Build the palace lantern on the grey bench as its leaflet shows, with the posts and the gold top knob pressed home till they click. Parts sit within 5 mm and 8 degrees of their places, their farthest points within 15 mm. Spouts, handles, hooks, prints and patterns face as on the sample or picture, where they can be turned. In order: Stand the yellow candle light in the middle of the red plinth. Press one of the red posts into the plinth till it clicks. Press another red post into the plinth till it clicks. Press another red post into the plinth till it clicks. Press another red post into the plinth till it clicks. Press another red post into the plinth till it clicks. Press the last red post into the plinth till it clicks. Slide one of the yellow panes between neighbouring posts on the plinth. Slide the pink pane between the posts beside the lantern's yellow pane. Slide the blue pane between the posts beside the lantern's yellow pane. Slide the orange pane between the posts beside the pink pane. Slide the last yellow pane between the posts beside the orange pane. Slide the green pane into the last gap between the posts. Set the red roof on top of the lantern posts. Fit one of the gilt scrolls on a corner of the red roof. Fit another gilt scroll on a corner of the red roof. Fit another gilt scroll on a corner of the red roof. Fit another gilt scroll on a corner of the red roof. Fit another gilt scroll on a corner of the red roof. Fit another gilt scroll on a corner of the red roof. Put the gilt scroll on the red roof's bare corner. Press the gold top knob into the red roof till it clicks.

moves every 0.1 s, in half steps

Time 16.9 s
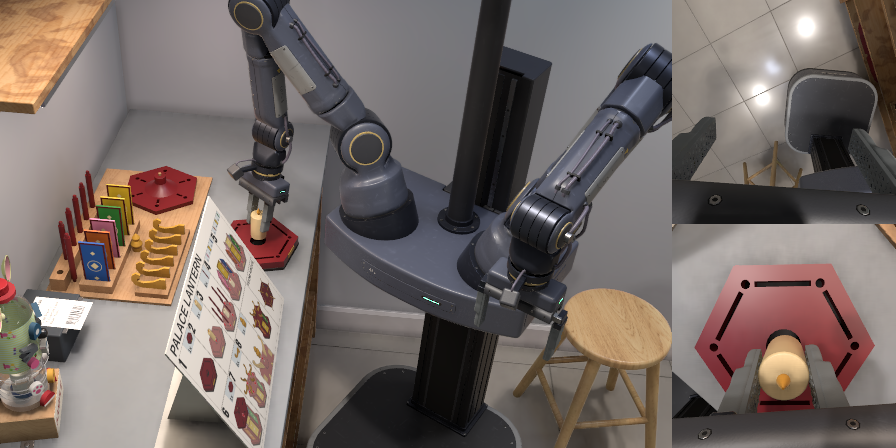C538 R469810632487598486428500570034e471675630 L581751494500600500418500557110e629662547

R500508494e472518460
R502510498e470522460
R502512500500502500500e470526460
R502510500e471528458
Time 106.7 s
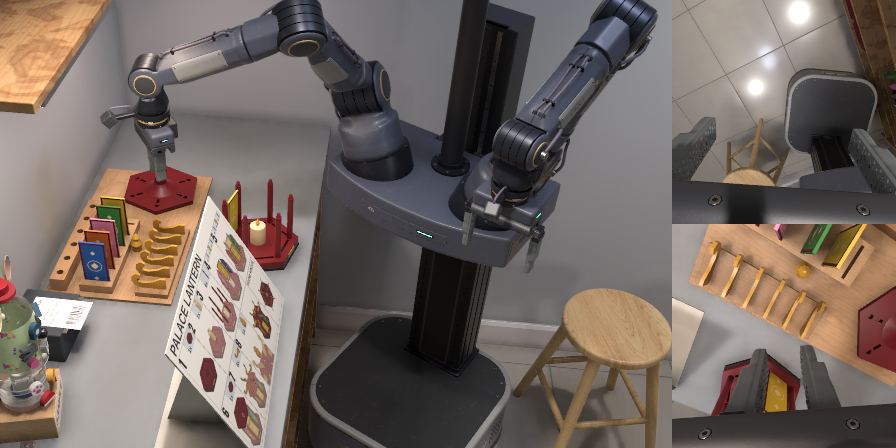C538 R416772623500600501454499589026e490682622 L582751545500600500418500557110e630662599

R437532478498538500500
R435532478500538502500
R435532478500538502500
R435532478500538502500
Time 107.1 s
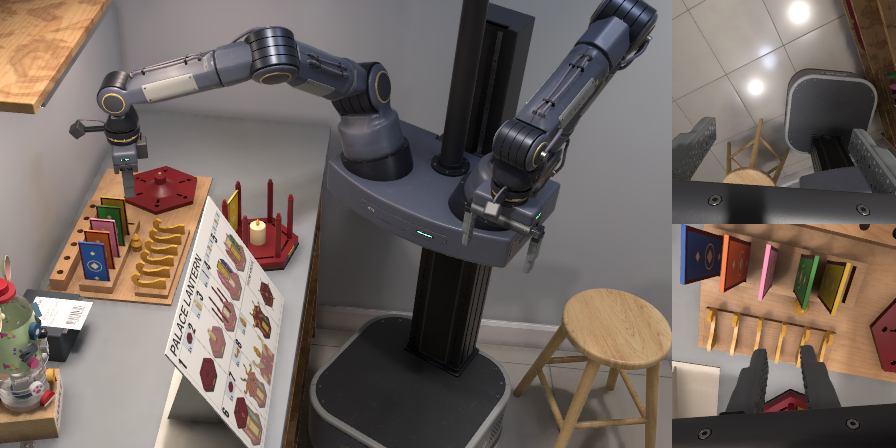C538 R402779618500600501482499598026e478696618 L582751545500600500418500557110e630662599

R437532478498536502500
R443536478498534500500e450570499
R453538483500530500500
R471532490500518502500
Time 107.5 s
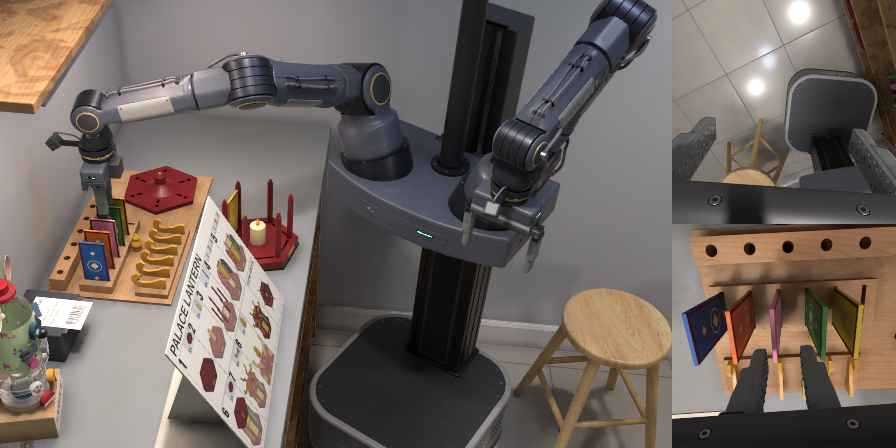C538 R390788614501600501505499600026e467710618 L582751545500600500418500557110e630662599

R486520495498508502500
R496508500
hold
hold
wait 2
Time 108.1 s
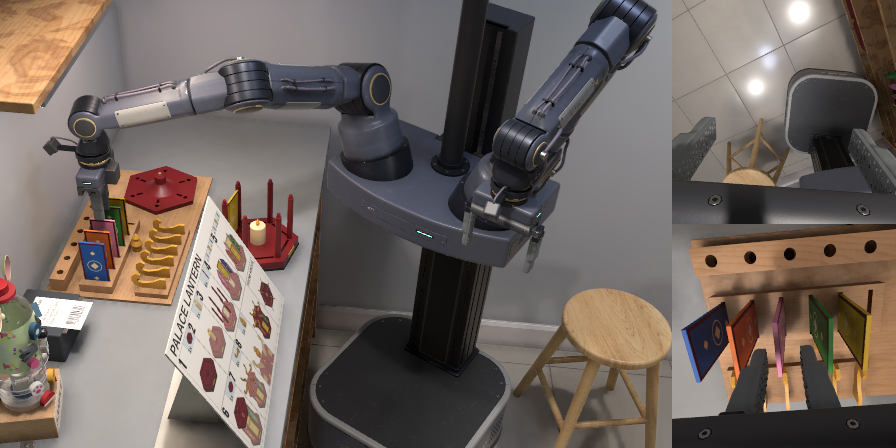C538 R389790613500600500507500600026e465713619 L582751545500600500418500557110e630662599

hold
R502506500
R502516498
R500534498
R500548500
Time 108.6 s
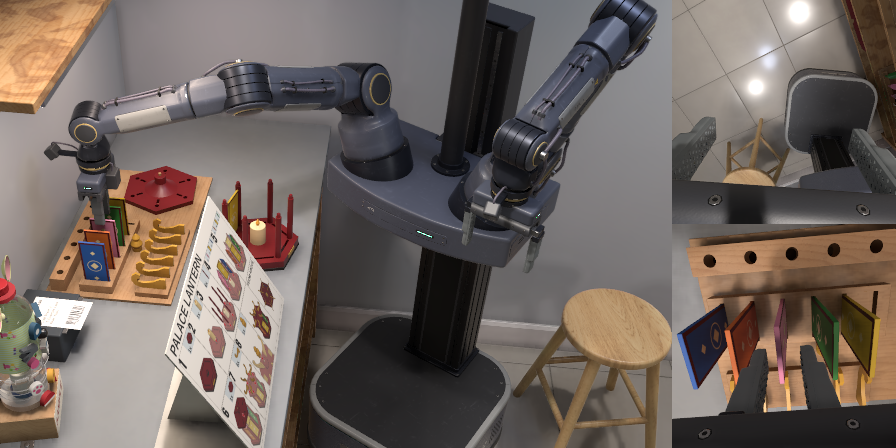C538 R389794613500600500507500600026e465715618 L582751545500600500418500557110e630662599

R502554502
R502552502
R502538502
R502522502500500500474
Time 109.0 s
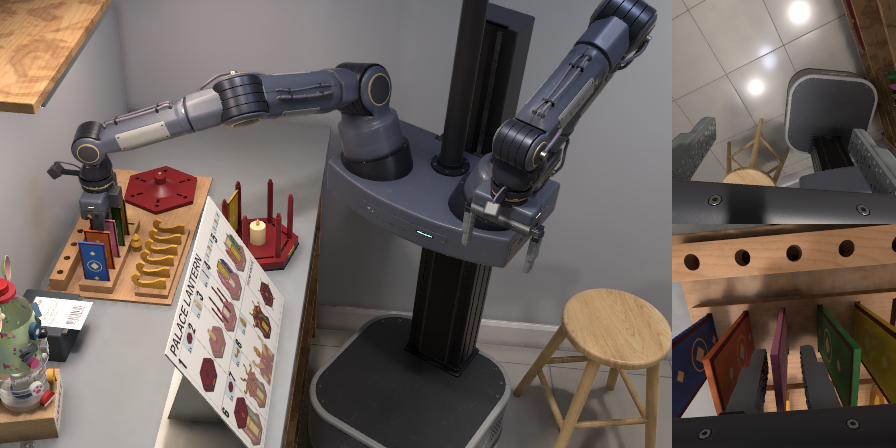C538 R389805613500600500507500600026e463720618 L582751545500600500418500557110e630662599

R502508502
R502502500
hold
hold
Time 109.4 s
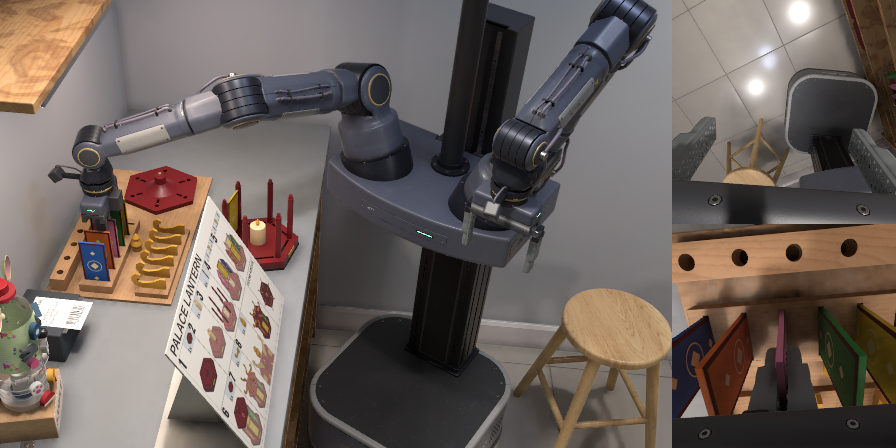C538 R389806613500600500507500600004e463721618 L582751545500600500418500557110e630662599

hold
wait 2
R502484502
R502468502e508490497
R506446502500502500500
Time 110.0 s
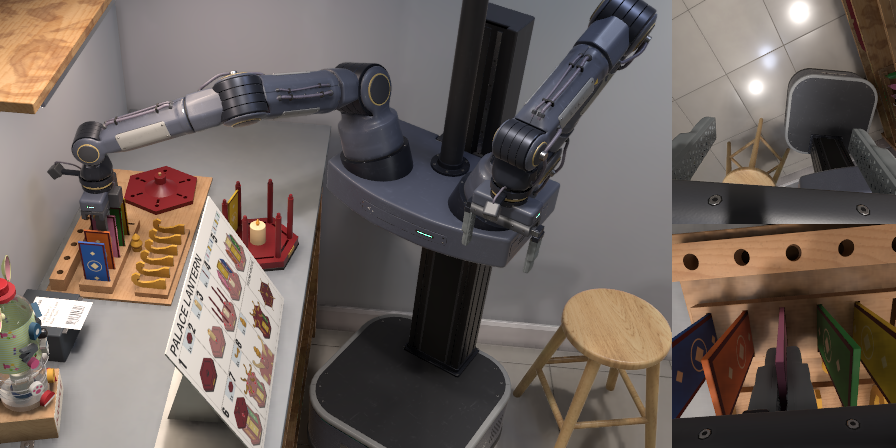C538 R389803613500600500507500600004e463719617 L582751545500600500418500557110e630662599

R516432503500506500500
R544428507500514500500
R573438511502522500500
R591448512502528500500e582432471
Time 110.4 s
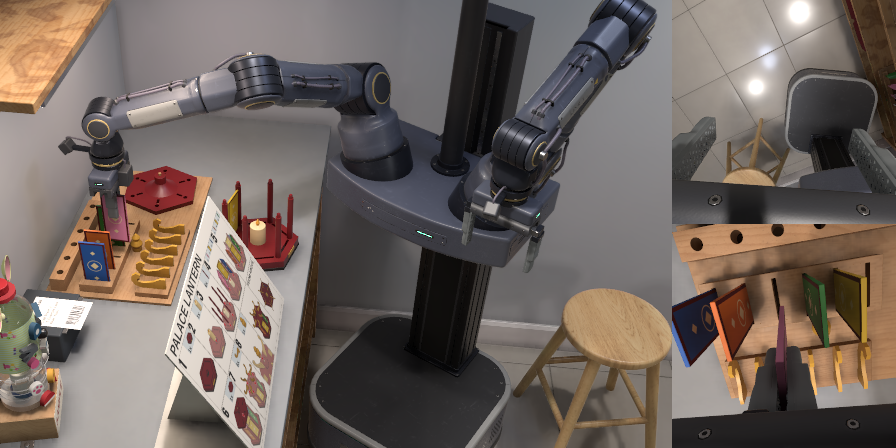C538 R398789614500600500517500599004e473706615 L582751545500600500418500557110e630662599

R601454514500532500500e590438474
R603460514500532500500
R603460514502532498500
R605458517502534498500
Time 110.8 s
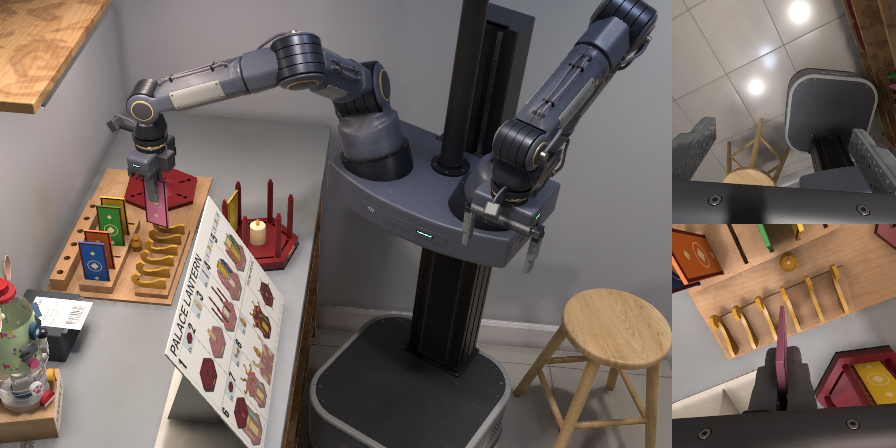C538 R420780617499600500540500592004e493693611 L582751545500600500418500557110e630662599

R603460516500534498500e596460496
R605458517500534500500
R601460514502534500500
R597464514502532498500
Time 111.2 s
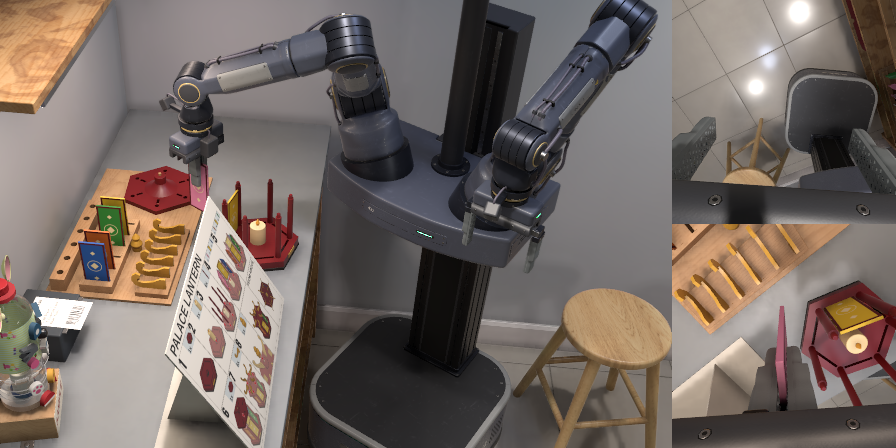C538 R442771620499600500562501578004e515684612 L582751545500600500418500557110e630662599

R591472514500528498500e592490506
R567492512500522500500
R540518508500514500500
R516548505
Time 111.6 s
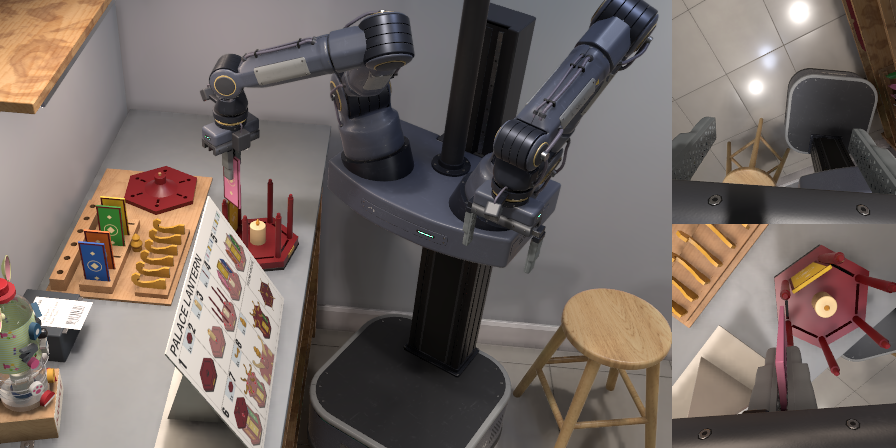C538 R458770622499600500574500567004e530683612 L582751545500600500418500557110e630662599

R504574502
R500594502e462532470
R500602504500500500500e456540465
R500592504e458538471
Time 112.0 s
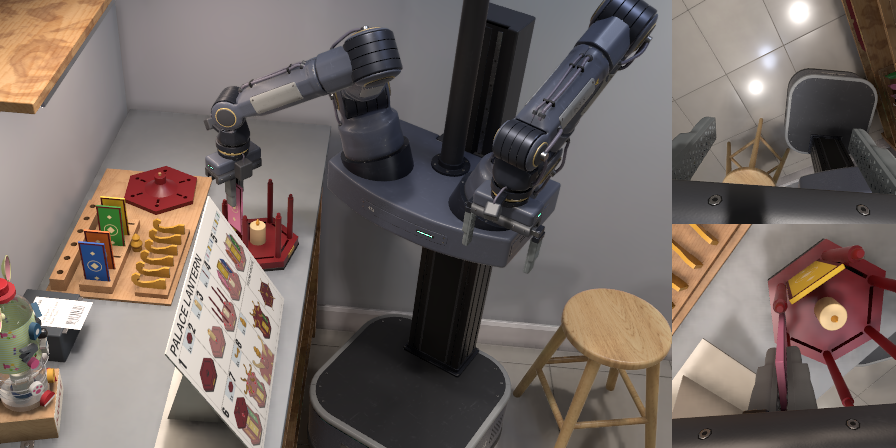C538 R458789622500600500575500567004e523689606 L582751545500600500418500557110e630662599

R500572502e465530480
R500544502
R502522502
hold
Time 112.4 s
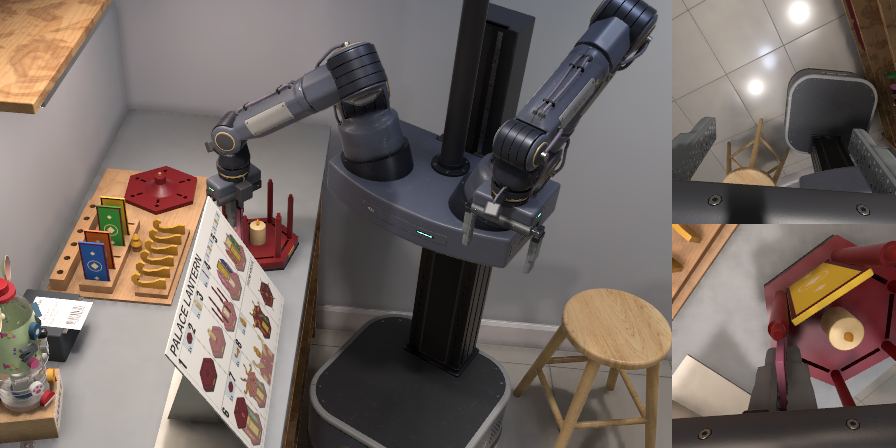C538 R458800622500600500575500567004e517694603 L582751545500600500418500557110e630662599

R500500502
hold
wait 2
R500502502
R498506502
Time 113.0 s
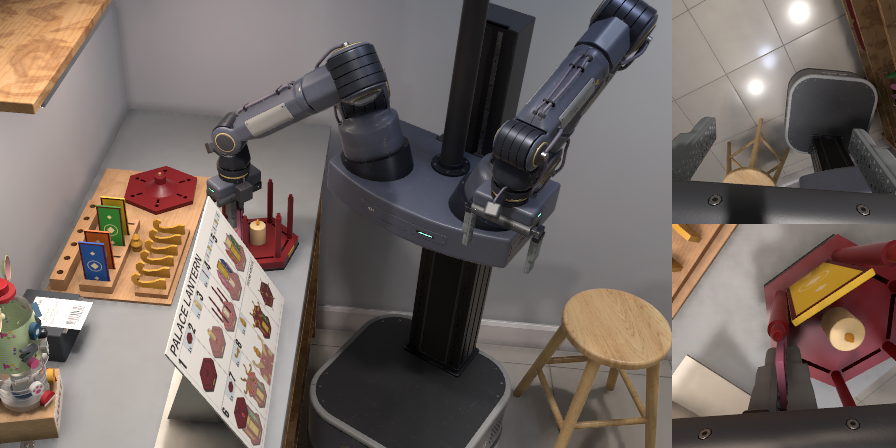C538 R458801622500600500575500567004e517694603 L582751545500600500418500557110e630662599

R498510502
R500512502
R502510502
R502510502
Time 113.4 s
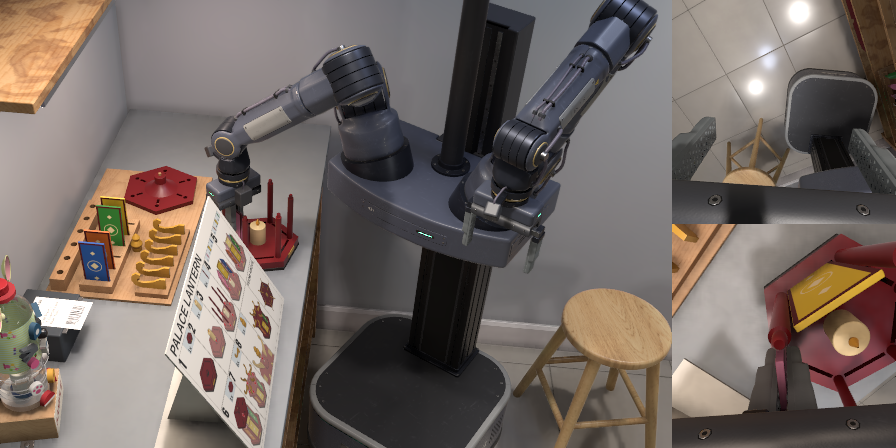C538 R458803622500600500575500567004e515696602 L582751545500600500418500557110e630662599

R500510502
R500510502
R500510502
R500508502
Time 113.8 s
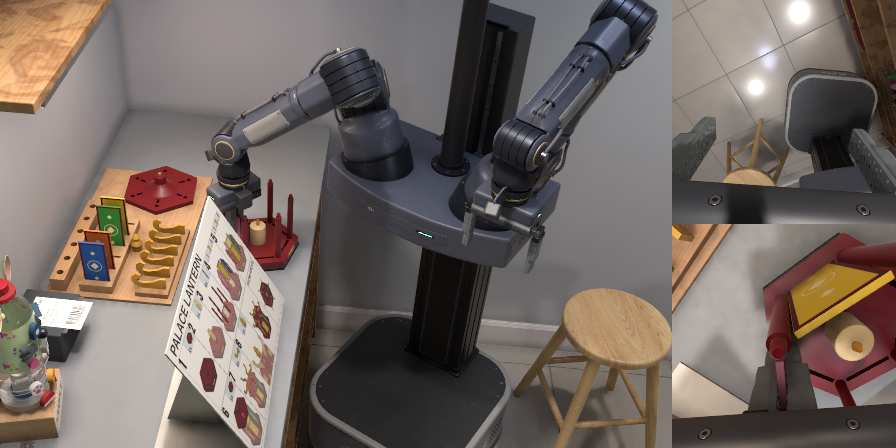C538 R458806622500600500575500567004e514697602 L582751545500600500418500557110e630662599

R500504502500500500522
hold
R500502502
hold
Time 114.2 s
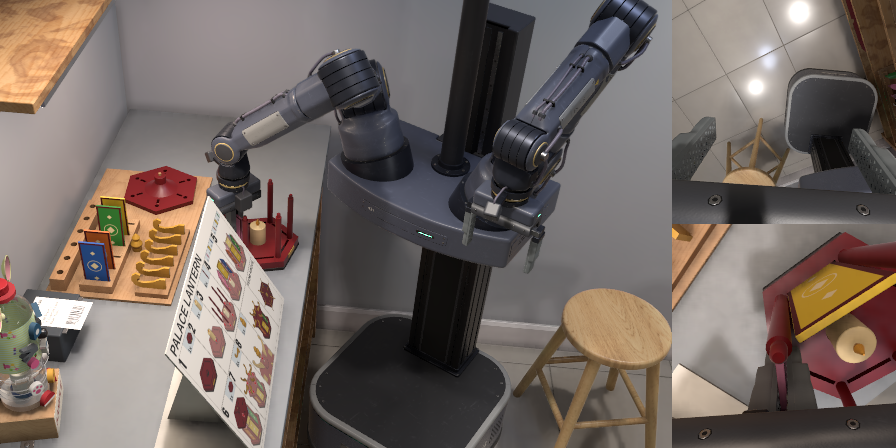C538 R458806622500600500575500567004e513697602 L582751545500600500418500557110e630662599

hold
hold
hold
hold
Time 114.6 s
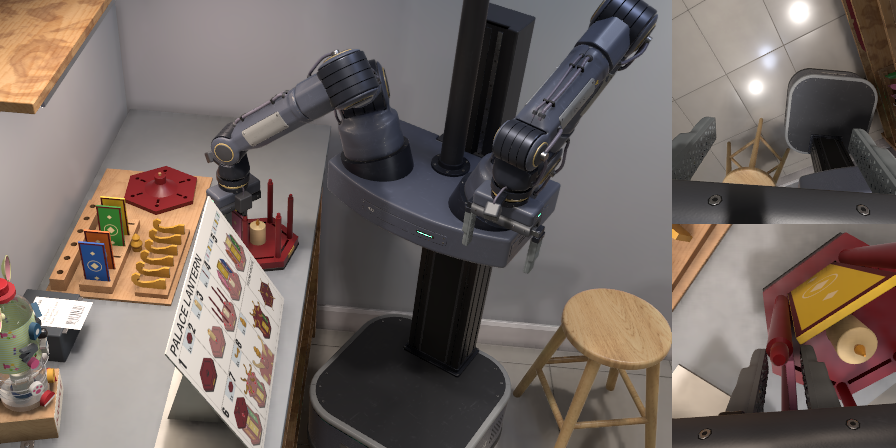C538 R458807622500600500575500567026e513697602 L582751545500600500418500557110e630662599

hold
R502486502
R500468502
R498442500e527476512
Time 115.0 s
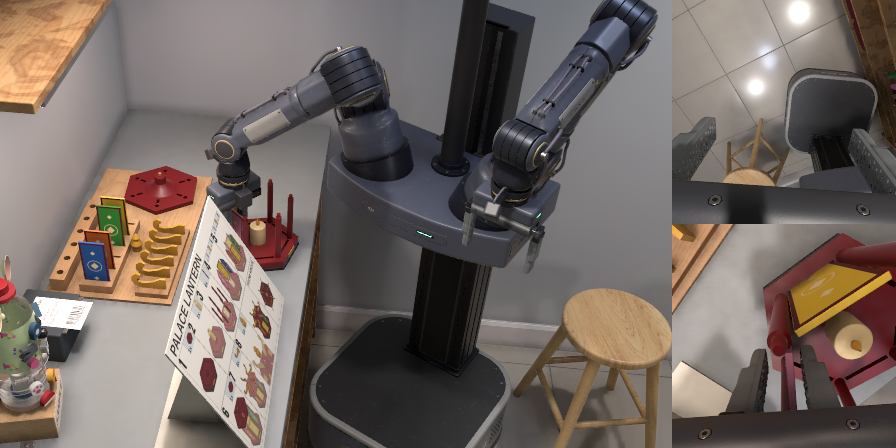C538 R458803622500600500575500567026e515695603 L582751545500600500418500557110e630662599

R496422500e537470516
R490408497500496500500e537466522
R484406495500494500500e528466526
R478414493500494500500e517472523
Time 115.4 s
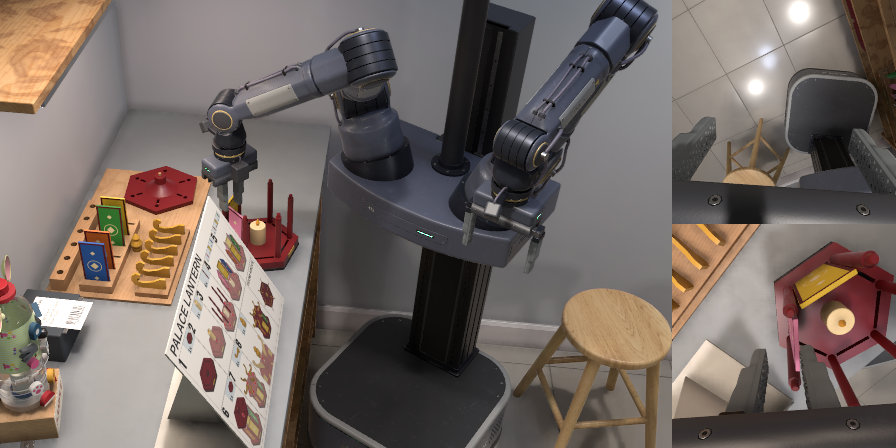C538 R456785621500600500573500568026e523688607 L582751545500600500418500557110e630662599

R472420492500492500500e505478518
R465432488500490500500
R459444485500486500500
R451458483500484500500
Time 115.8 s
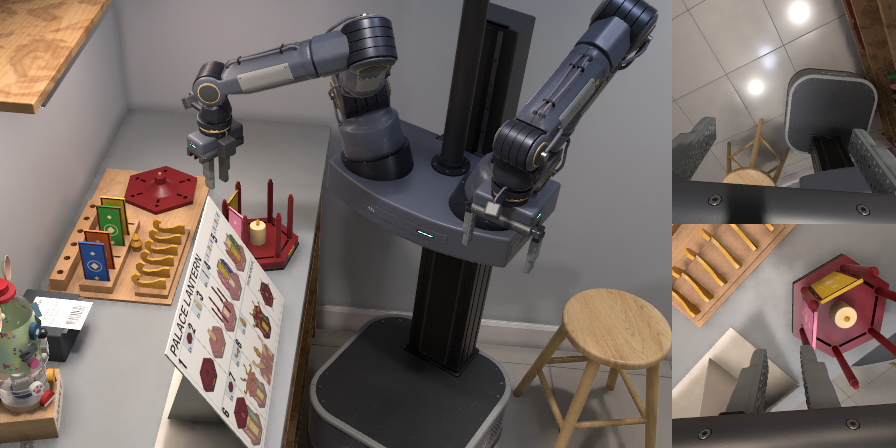C538 R448770618500600500567500574026e521684611 L582751545500600500418500557110e630662599

R445470481500482500500
R439482476500480500500
R437494476500480500500e442518494
R430508474498478500500e434526492
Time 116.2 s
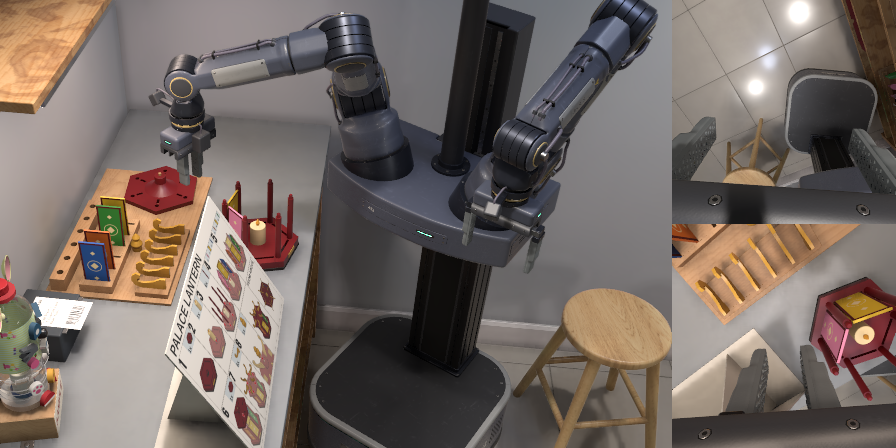C538 R437765613500600501557499582026e510685611 L582751545500600500418500557110e630662599

R424520471498476500500e426532493
R416530469500474500500e418542493
R412538466500472500500e414552495
R412542466498472502500e414558501
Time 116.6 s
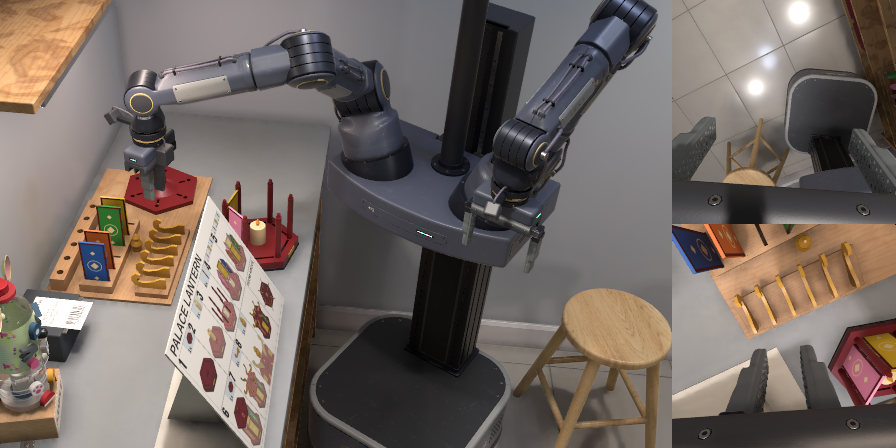C538 R417772606501600501539499592026e493694610 L582751545500600500418500557110e630662599

R408544464498470502500e411566506
R408544464498470502500e409574514
R410544464498472502500e406582522
R422546469500476500500
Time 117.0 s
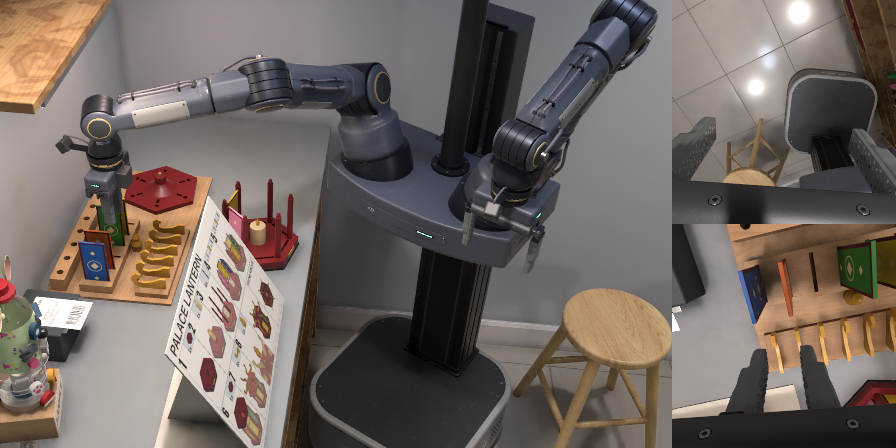C538 R397781598500600501517499598026e473710613 L582751545500600500418500557110e630662599

R441544476500480500500
R465534486498488502500
R486522493
R498508498498498502500
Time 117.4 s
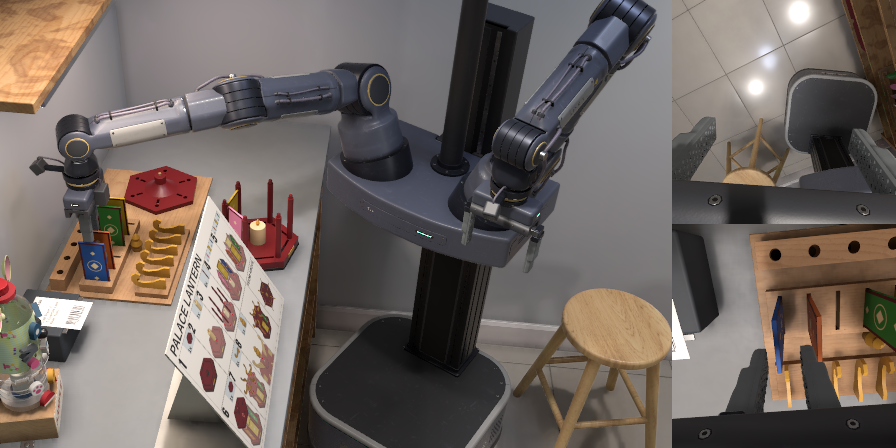C538 R388789594500600501508499600026e462722618 L582751545500600500418500557110e630662599

R502502500
hold
hold
R500506500
R500516498500502500500
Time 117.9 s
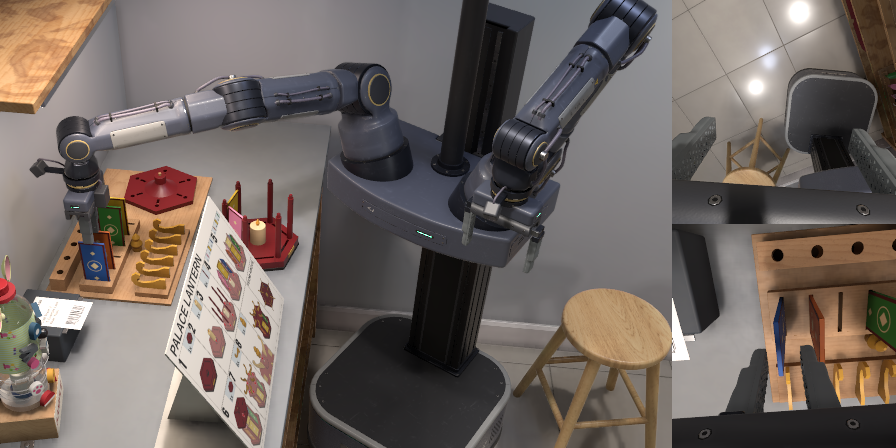C538 R388790594500600500507500600026e462723618 L582751545500600500418500557110e630662599

R500534500
R500548502
R502554502
R502552500
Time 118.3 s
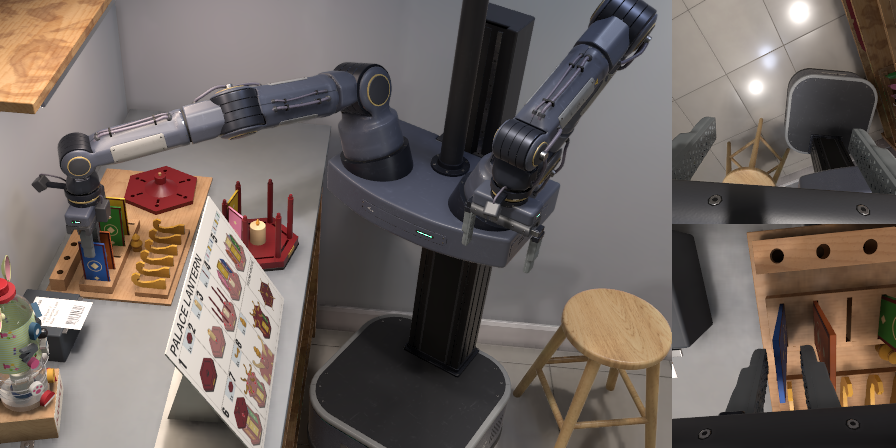C538 R387800593500600500508500600026e461728617 L582751545500600500418500557110e630662599

R502538502
R502522502500500500474
R502510502
hold
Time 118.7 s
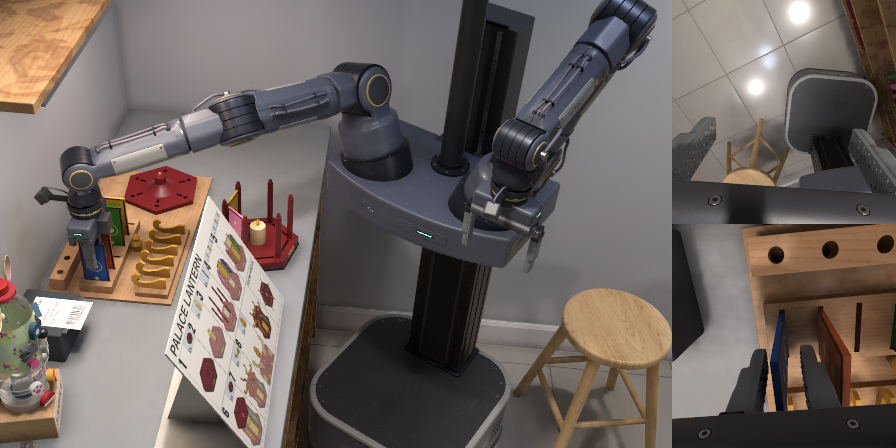C538 R387806593500600500508500600026e460731617 L582751545500600500418500557110e630662599

hold
hold
hold
hold
hold
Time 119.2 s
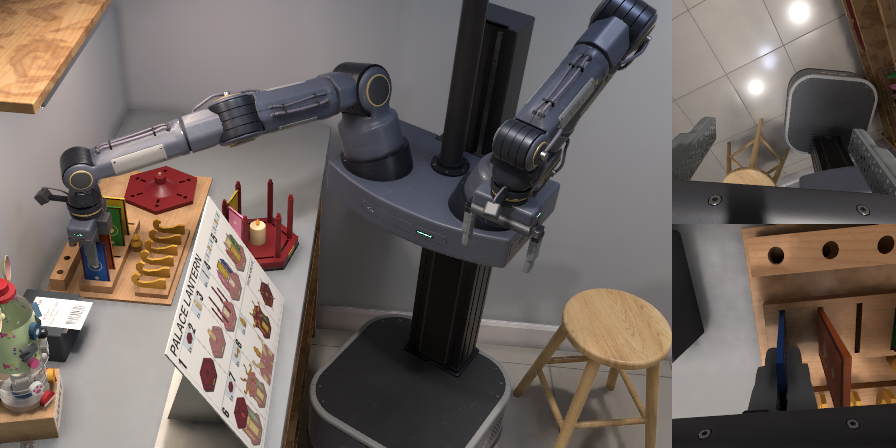C538 R387806593500600500508500600004e460731617 L582751545500600500418500557110e630662599

R502486502
R504470502
R506448500
R514434501500498500500e519462491
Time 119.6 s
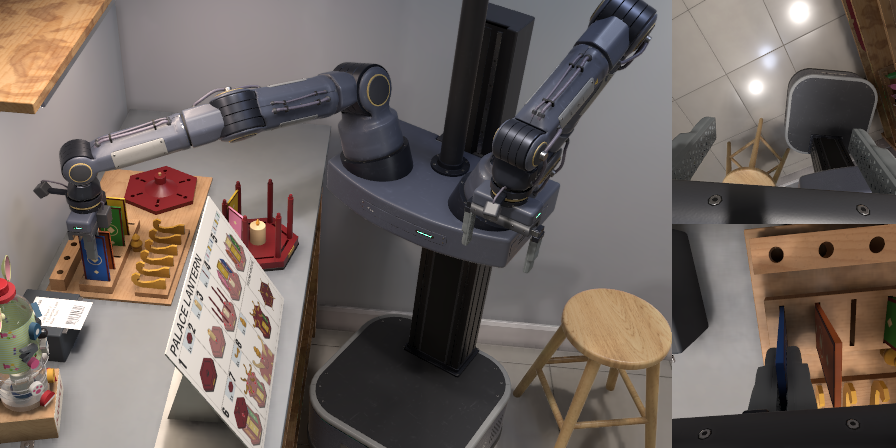C538 R388800593500600500508500600004e461727617 L582751545500600500418500557110e630662599

R542432505500496500500e548438471
R572438508500494500500e575418459
R591448514500494500500
R601458520502494500500
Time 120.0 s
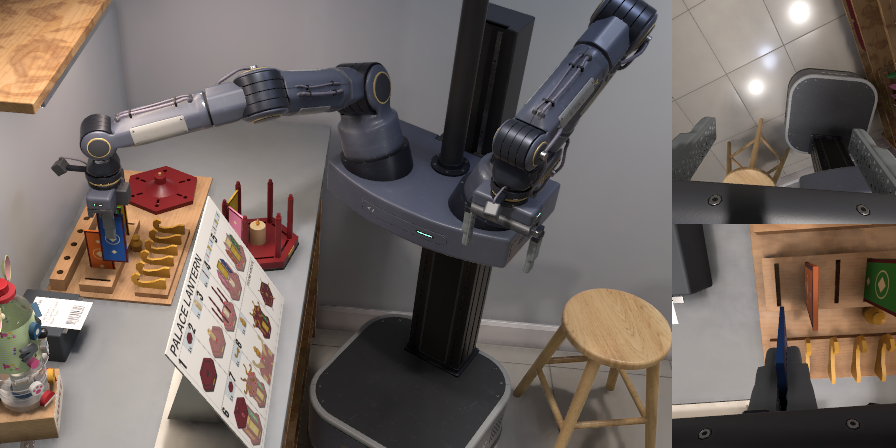C538 R401787595500600499504501600004e476710610 L582751545500600500418500557110e630662599

R605462527502492500500
R602462532502490500500
R598460540502490498500e586432505
R595460546502492498500e583438513
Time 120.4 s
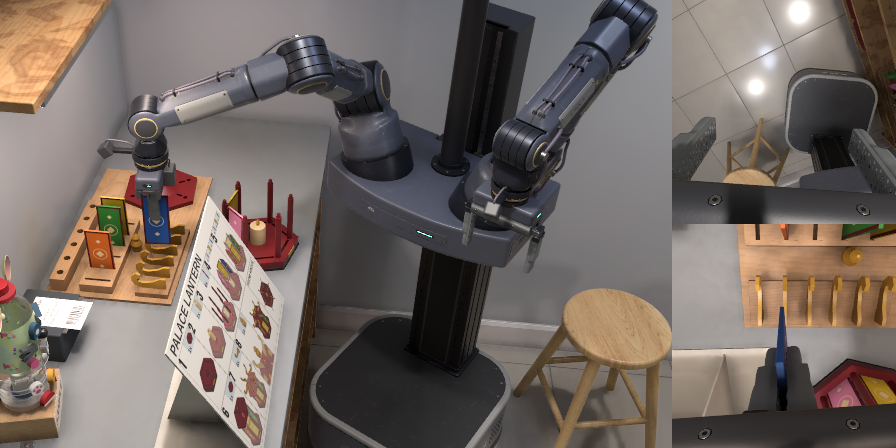C538 R423779601499600500498500600004e496693609 L582751545500600500418500557110e630662599

R591460552500492498500e579438525
R587460558500492498500e574440535
R582460565502492500500e573440543
R578460571502490500500e569446548
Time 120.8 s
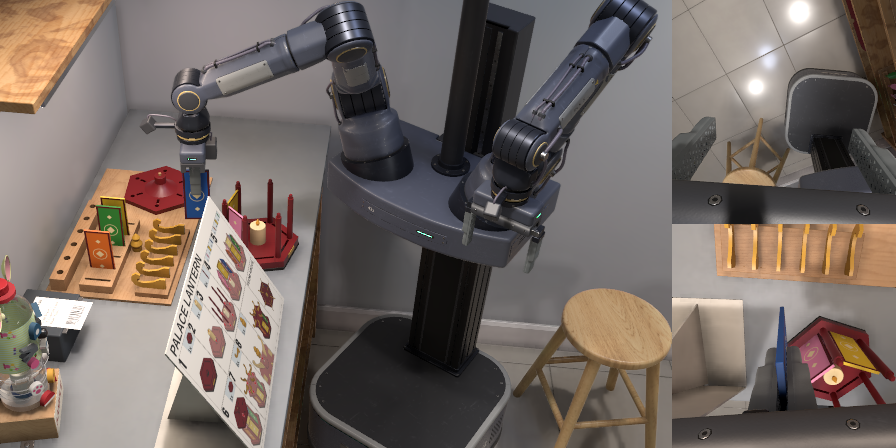C538 R442771613500600500492500600004e513679617 L582751545500600500418500557110e630662599

R573460577500490500500e565450554
R567462580502492498500e561458556
R559464584502492498500e557464556
R555470586502492500500e553472553
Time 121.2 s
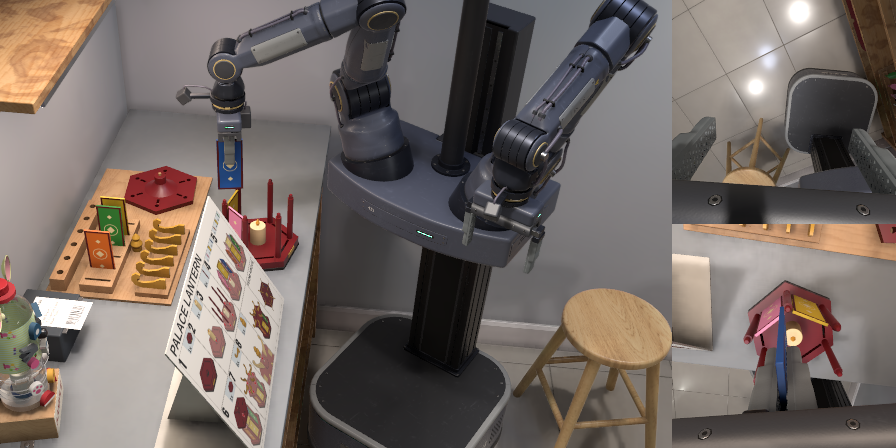C538 R457763630500600500485500599004e527669630 L582751545500600500418500557110e630662599

R545488581502494500500e539478545
R537506574502494500500e522486533
R525530556e499492518
R514552539500498500500e475494508
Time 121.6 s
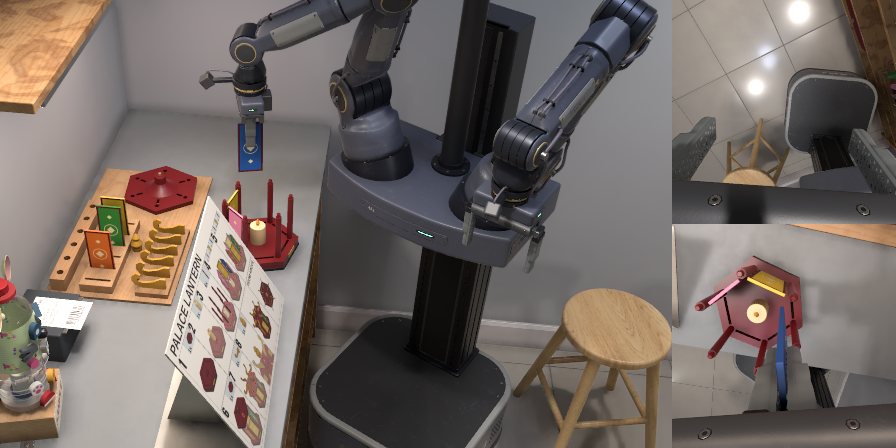C538 R465764645500600500481500598004e532665638 L582751545500600500418500557110e630662599

R507574522500498500500e448496501
R503592510
R500602504
R500600502
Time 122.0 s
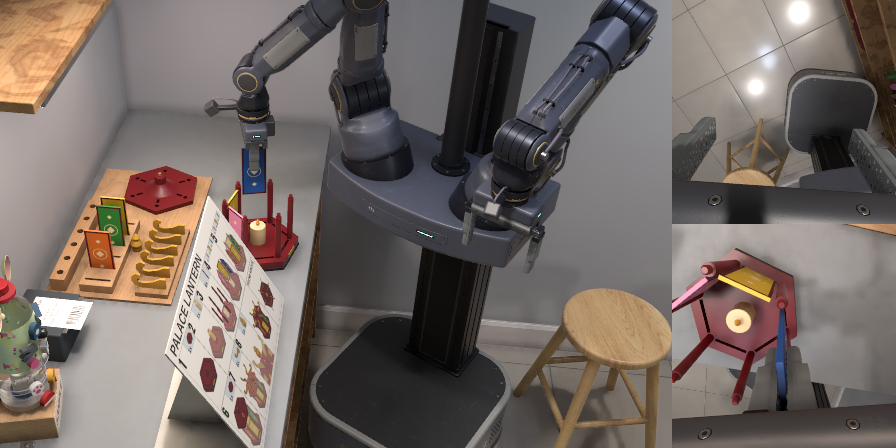C538 R466784648500600500480500598004e515665637 L582751545500600500418500557110e630662599

R500586502
R500566502
R502544502
R502522500
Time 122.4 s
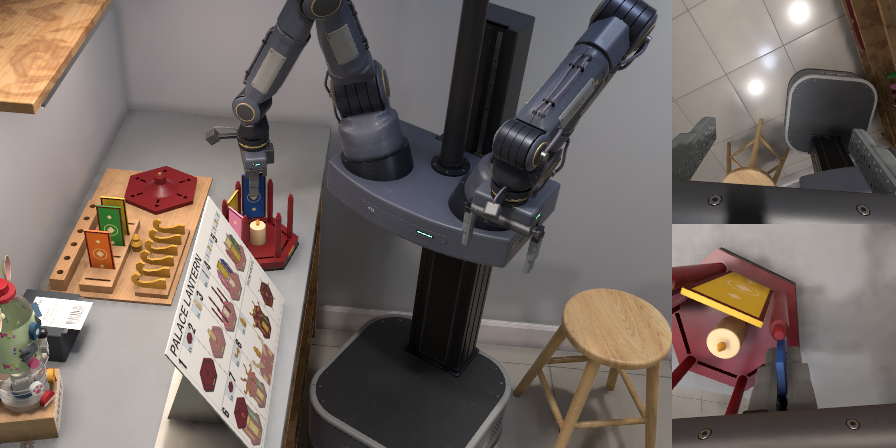C538 R466799648500600500480500598004e497670637 L582751545500600500418500557110e630662599

R502508500
hold
hold
hold
R500502502
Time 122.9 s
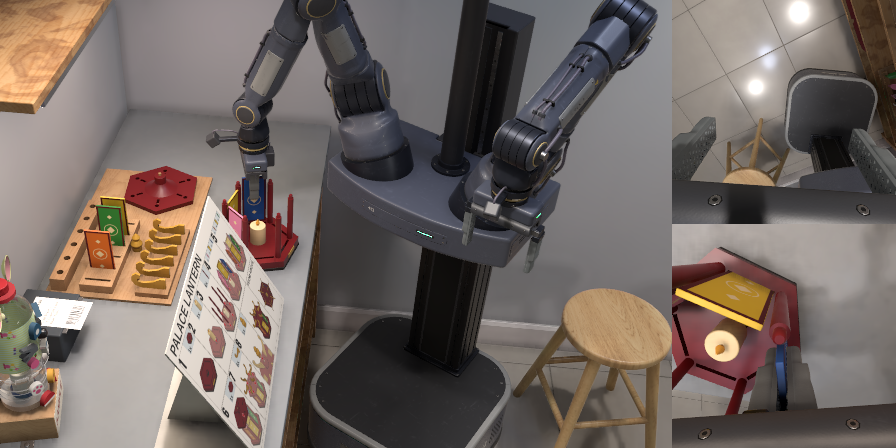C538 R466800648500600500480500598004e496670637 L582751545500600500418500557110e630662599

R500506502
R502510502
R502510502
R502510502
